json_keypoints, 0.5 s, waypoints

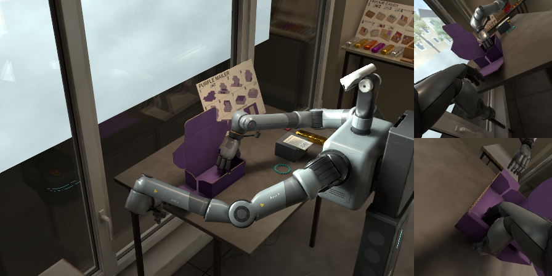R 571 10 23, 2 -13 -99, 4 99 -12, 50, tips 17 13 123, 27 80 124, 6 81 124, -16 81 121. L 585 451 62, 10 -26 -96, -27 92 -27, 71, tips 17 -5 124, 28 -92 125, 6 -93 125, -17 -93 121. Camera -403 1477 1263, 51 -68 -53, -80 -60 0
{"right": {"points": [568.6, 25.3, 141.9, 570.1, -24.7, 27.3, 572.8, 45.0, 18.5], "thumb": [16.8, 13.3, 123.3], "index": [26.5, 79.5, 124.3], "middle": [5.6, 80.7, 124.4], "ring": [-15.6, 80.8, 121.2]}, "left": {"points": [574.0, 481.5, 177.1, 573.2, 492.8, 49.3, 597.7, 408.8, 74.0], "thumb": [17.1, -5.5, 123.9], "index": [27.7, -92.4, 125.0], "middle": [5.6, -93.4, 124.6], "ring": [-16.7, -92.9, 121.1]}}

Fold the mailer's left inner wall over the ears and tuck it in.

{"right": {"points": [570.9, 29.6, 119.2, 571.7, -31.4, 7.9, 575.7, 49.9, -6.0], "thumb": [16.8, 12.4, 123.3], "index": [28.6, 102.9, 122.7], "middle": [5.6, 81.0, 124.5], "ring": [-15.3, 81.0, 121.2]}, "left": {"points": [586.0, 446.0, 156.2, 585.9, 445.7, 31.2, 602.6, 380.6, 51.0], "thumb": [17.1, -12.4, 123.9], "index": [26.9, -80.8, 125.0], "middle": [5.6, -81.4, 124.7], "ring": [-15.8, -80.8, 121.2]}}
